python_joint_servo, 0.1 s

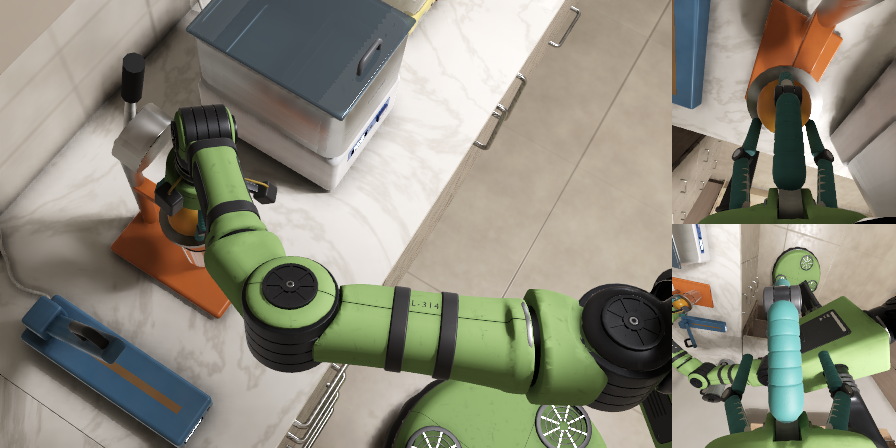R joints 158 7 -101 76 -24 105 -109, 287 21 661, 0 0 -100, 0 -100 0, 102. L joints 78 76 -96 71 -96 68 -85, 444 585 178, 5 16 -99, 99 10 7, 67. Torso joints 916. Camera -33 549 1184, 38 -15 -91, -22 -97 7
right.servo_j([2.755, 0.127, -1.771, 1.326, -0.418, 1.833, -1.902])
right.gripper.move(0.102)
left.servo_j([1.360, 1.319, -1.684, 1.244, -1.684, 1.195, -1.485])
left.gripper.move(0.067)
torso.move(0.916)

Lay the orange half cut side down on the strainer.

right.servo_j([2.753, 0.125, -1.772, 1.323, -0.419, 1.834, -1.903])
left.servo_j([1.349, 1.311, -1.686, 1.234, -1.683, 1.181, -1.485])
left.gripper.move(0.057)
